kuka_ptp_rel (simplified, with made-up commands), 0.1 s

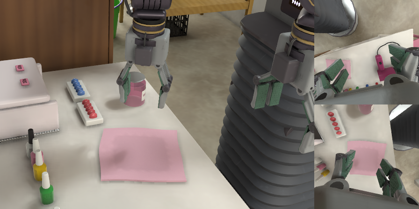R joints 90 19 -91 90 90 -89 15, 547 29 134, 0 0 -100, -83 55 0, 70. L joints 102 80 -88 126 -80 100 -133, 428 333 233, 0 0 -100, 0 100 0, 112. Torso joints 258. Camera 871 748 618, -37 -75 -54, -91 40 7

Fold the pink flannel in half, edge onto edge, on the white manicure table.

R: PTP_REL {A1 -0.74, A2 -0.95, A3 -0.43, A4 -1.19, A5 -0.59, A6 0.60, A7 -4.29}
